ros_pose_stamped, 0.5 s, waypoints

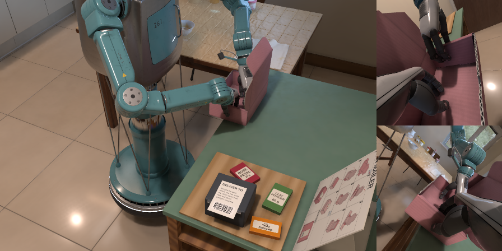R 428 -69 842, 1 12 -99, 5 99 12, 23, tips 14 35 125, 21 72 125, 4 73 124. L 440 58 820, -8 8 -99, -69 71 11, 22, tips 16 -28 124, 21 -66 126, 4 -65 125. Base. Camera 832 -1138 1780, -36 66 -66, 89 46 -2
right_pose: {position: {x: 0.4284, y: -0.0688, z: 0.8420}, orientation: {x: 0.023, y: 0.998, z: 0.059, w: 0.005}}
right_gripper: {position: 0.0227}
right_thumb: {thumb_x: 0.0143, thumb_y: 0.0347, thumb_z: 0.1250}
right_index: {index_x: 0.0211, index_y: 0.0720, index_z: 0.1248}
right_middle: {middle_x: 0.0038, middle_y: 0.0729, middle_z: 0.1236}
left_pose: {position: {x: 0.4399, y: 0.0577, z: 0.8198}, orientation: {x: 0.375, y: -0.925, z: -0.051, w: 0.023}}
left_gripper: {position: 0.0222}
left_thumb: {thumb_x: 0.0155, thumb_y: -0.0285, thumb_z: 0.1242}
left_index: {index_x: 0.0211, index_y: -0.0658, index_z: 0.1258}
left_middle: {middle_x: 0.0037, middle_y: -0.0655, middle_z: 0.1250}
base: {forward: 0.0000, left: 0.0000, turn_left: 0.000}

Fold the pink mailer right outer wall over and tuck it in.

right_pose: {position: {x: 0.4285, y: -0.0632, z: 0.8209}, orientation: {x: 0.023, y: 1.000, z: 0.002, w: -0.001}}
right_gripper: {position: 0.0451}
right_thumb: {thumb_x: 0.0157, thumb_y: 0.0222, thumb_z: 0.1236}
right_index: {index_x: 0.0211, index_y: 0.0793, index_z: 0.1249}
right_middle: {middle_x: 0.0038, middle_y: 0.0792, middle_z: 0.1256}
left_pose: {position: {x: 0.4362, y: 0.0617, z: 0.8066}, orientation: {x: 0.374, y: -0.925, z: -0.065, w: 0.026}}
left_gripper: {position: 0.0302}
left_thumb: {thumb_x: 0.0156, thumb_y: -0.0283, thumb_z: 0.1242}
left_index: {index_x: 0.0222, index_y: -0.0814, index_z: 0.1276}
base: {forward: 0.0003, left: 0.0002, turn_left: 0.000}
